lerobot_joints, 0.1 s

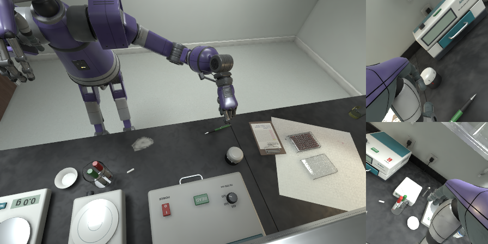R joints 153 20 -77 113 -81 101 -85, 355 26 384, 0 0 -100, 100 0 0, 96, tips 15 -12 123, 21 106 124, 4 106 125, -13 107 122. L joints 10 54 43 94 68 -67 -29, 425 582 96, 23 13 -96, -97 8 -22, 15, tips 18 -26 106, 18 -68 107, 6 -44 74, -10 -40 66. Torso joints 459. Camera 780 295 654, -54 17 -82, 22 97 5
{"right_j1.pos": 153.2, "right_j2.pos": 19.9, "right_j3.pos": -77.5, "right_j4.pos": 113.5, "right_j5.pos": -81.4, "right_j6.pos": 101.3, "right_j7.pos": -85.2, "right_grip.pos": 100, "right_thumb_x.pos": 14.9, "right_thumb_y.pos": -12.0, "right_thumb_z.pos": 123.1, "right_index_x.pos": 21.1, "right_index_y.pos": 105.6, "right_index_z.pos": 124.2, "right_middle_x.pos": 3.9, "right_middle_y.pos": 106.3, "right_middle_z.pos": 125.3, "right_ring_x.pos": -12.6, "right_ring_y.pos": 106.7, "right_ring_z.pos": 121.6, "left_j1.pos": 10.0, "left_j2.pos": 54.0, "left_j3.pos": 43.1, "left_j4.pos": 94.0, "left_j5.pos": 68.3, "left_j6.pos": -66.6, "left_j7.pos": -29.1, "left_grip.pos": 15, "left_thumb_x.pos": 17.6, "left_thumb_y.pos": -26.0, "left_thumb_z.pos": 106.0, "left_index_x.pos": 17.6, "left_index_y.pos": -67.9, "left_index_z.pos": 107.3, "left_middle_x.pos": 5.8, "left_middle_y.pos": -43.9, "left_middle_z.pos": 73.9, "left_ring_x.pos": -9.9, "left_ring_y.pos": -40.3, "left_ring_z.pos": 65.7, "t1.pos": 459.3}

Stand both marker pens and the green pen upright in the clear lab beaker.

{"right_j1.pos": 153.2, "right_j2.pos": 19.9, "right_j3.pos": -77.5, "right_j4.pos": 113.4, "right_j5.pos": -81.4, "right_j6.pos": 101.3, "right_j7.pos": -85.3, "right_grip.pos": 100, "right_thumb_x.pos": 14.9, "right_thumb_y.pos": -12.0, "right_thumb_z.pos": 123.1, "right_index_x.pos": 21.1, "right_index_y.pos": 105.6, "right_index_z.pos": 124.2, "right_middle_x.pos": 3.9, "right_middle_y.pos": 106.3, "right_middle_z.pos": 125.3, "right_ring_x.pos": -12.6, "right_ring_y.pos": 106.7, "right_ring_z.pos": 121.6, "left_j1.pos": 12.9, "left_j2.pos": 57.5, "left_j3.pos": 37.7, "left_j4.pos": 84.4, "left_j5.pos": 66.8, "left_j6.pos": -67.3, "left_j7.pos": -24.5, "left_grip.pos": 16, "left_thumb_x.pos": 17.5, "left_thumb_y.pos": -25.6, "left_thumb_z.pos": 106.0, "left_index_x.pos": 17.5, "left_index_y.pos": -68.0, "left_index_z.pos": 107.2, "left_middle_x.pos": 5.7, "left_middle_y.pos": -43.9, "left_middle_z.pos": 74.1, "left_ring_x.pos": -9.9, "left_ring_y.pos": -40.3, "left_ring_z.pos": 65.8, "t1.pos": 459.3}
